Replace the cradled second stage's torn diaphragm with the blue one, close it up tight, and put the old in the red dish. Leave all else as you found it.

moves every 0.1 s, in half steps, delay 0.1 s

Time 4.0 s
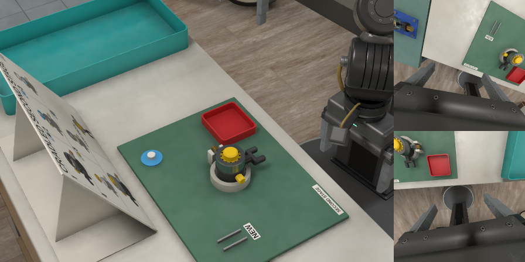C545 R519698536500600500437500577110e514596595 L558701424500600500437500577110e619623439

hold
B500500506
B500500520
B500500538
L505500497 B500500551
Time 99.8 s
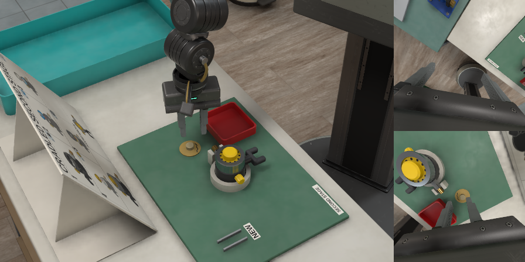C545 R490742488500600500401500485032e475648543 L596701417500600500420500560110e651623446

R498518504
R500510500
R500506500
hold
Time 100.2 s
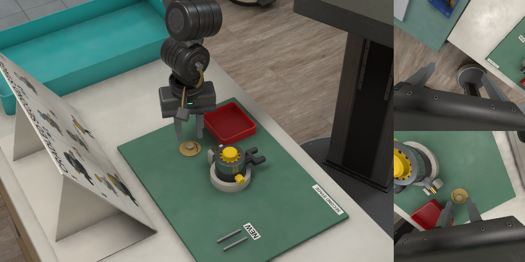C545 R489746489500600500401500485032e474651544 L596701417500600500420500560110e651623446

hold
hold
R500516500
R499532503
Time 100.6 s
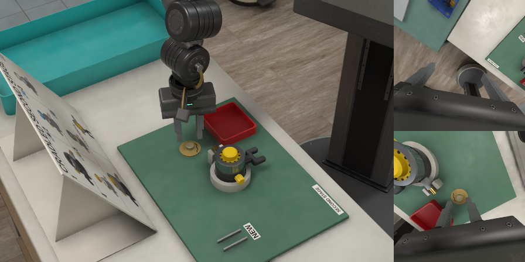C545 R489746489500600500401500485032e474652544 L596701417500600500420500560110e651623446

R499534503
R498524501
R500514500
R500510500
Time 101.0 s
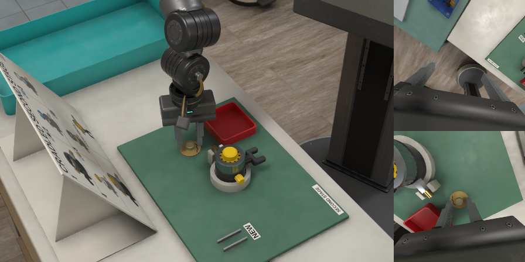C545 R488752490500600500401500485032e473656543 L596701417500600500420500560110e651623446

hold
R500502500
hold
R500500500500500500468
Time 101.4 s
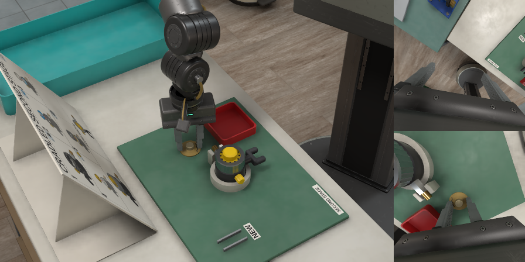C545 R489754490500600500401500485032e473657543 L596701417500600500420500560110e651623446

hold
hold
hold
hold
hold
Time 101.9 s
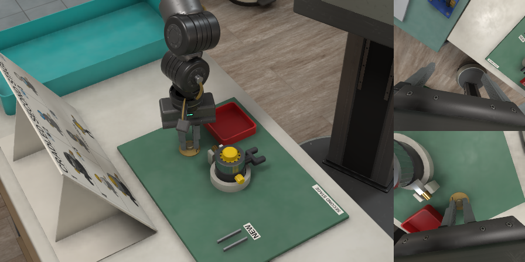C545 R488753489500600500401500485016e473657543 L596701417500600500420500560110e651623446

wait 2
R501478502
R505456504
R524452517e503460515
R546462534e501466516
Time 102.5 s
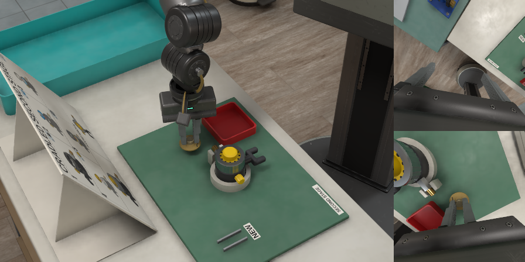C545 R489748490500600500401500485016e473654544 L596701417500600500420500560110e651623446

R567478551e497476517
R577490558e498486511
R571498553e501492504
R553502541e503496501
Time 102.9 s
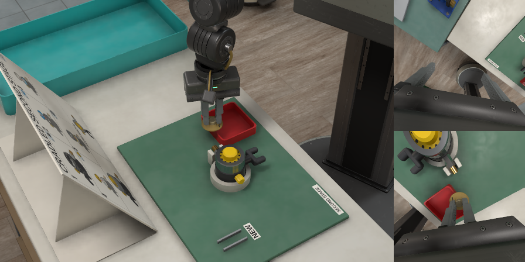C545 R503744500499600500401499485016e473648547 L596701417500600500420500560110e651623446

R535502527
R523502516
R514502510
R509502506
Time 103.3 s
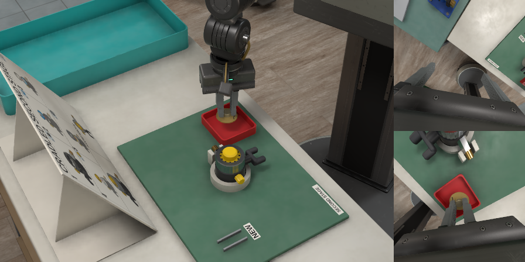C545 R510744505500600500401500485016e473648547 L596701417500600500420500560110e651623446

R504500502
hold
hold
R500518500
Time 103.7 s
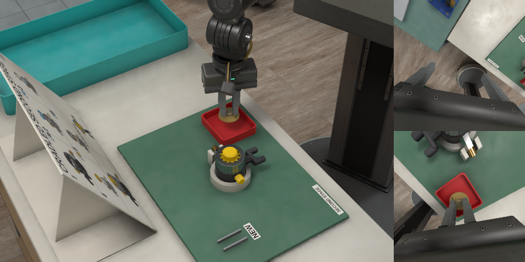C545 R511744506500600500401500485016e473648546 L596701417500600500420500560110e651623446

R500536500
R500538500
R500528500
R500518500
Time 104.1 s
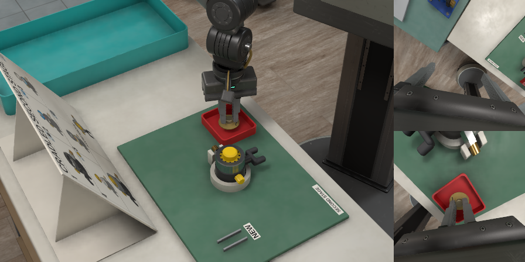C545 R511751506500600500401500485016e473652545 L596701417500600500420500560110e651623446

R501510502500500500512
R501504502
hold
hold
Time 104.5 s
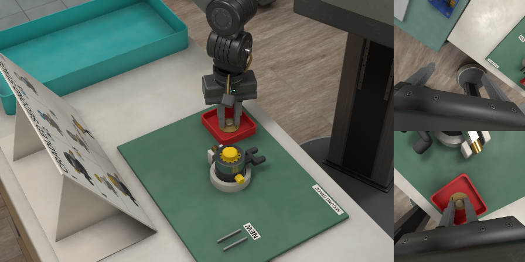C545 R511753506500600500401500485028e473654544 L596701417500600500420500560110e651623446

hold
hold
R498482501
R498460501500500500540
R501434502500500500540e506448520
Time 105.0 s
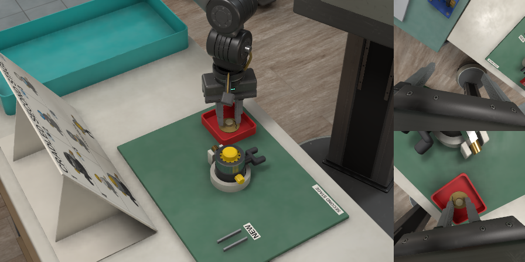C545 R511750506500600500401500485028e473653544 L596701417500600500420500560110e651623446

R508418504500500500540e512436524
R522410514500500500540e515434526
R533414523500500500528e518438526
R537430528e518446522
